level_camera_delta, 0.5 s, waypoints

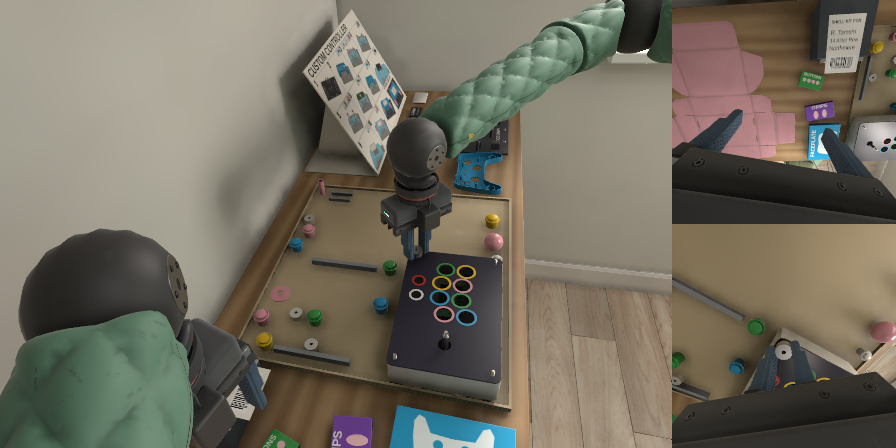R 78 577 588, 0 100 0, 89 0 46, 21. L -158 405 176, 0 100 0, 53 0 85, 110. Base. Camera 1447, -7 65 76, 99 11 0

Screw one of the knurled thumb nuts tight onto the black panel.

R501500501500618500479 L500499500500500500500 B500500500
